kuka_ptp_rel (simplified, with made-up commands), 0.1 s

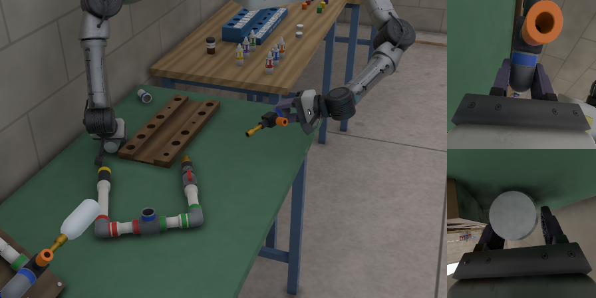R joints 54 85 -119 77 115 -71 3, 103 -632 852, -64 31 -70, -44 -90 0, 59. L joints 52 3 -88 69 131 -63 -7, 349 -176 935, -68 -67 -29, -22 -20 96, 34. Torso joints 452. Base. Camera 1591 -951 1730, -77 36 -53, 44 90 -3

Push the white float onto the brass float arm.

R: PTP_REL {A1 -0.33, A2 -0.25, A3 0.04, A4 -0.34, A5 0.37, A6 -0.05, A7 -0.39}
R: GRIP(18.6)
L: GRIP(0.0)
